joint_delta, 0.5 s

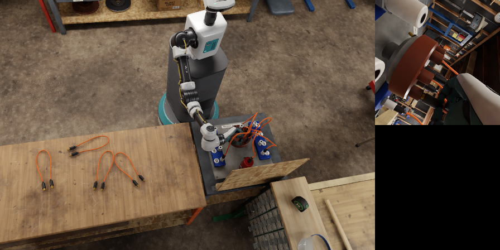R joints 62 11 58 90 -95 -149, 684 -83 1006, 66 73 -17, -74 67 0, 0, tips 17 38 104, 19 57 105, 7 44 72, -10 40 64, -21 39 58. Torso joints 276. Base. Camera 1044 -764 2387, -37 28 -89, 44 90 10

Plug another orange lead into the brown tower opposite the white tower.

R509500461491495479500t505527480i506472479m500500494r500500496l501500496 B500500500
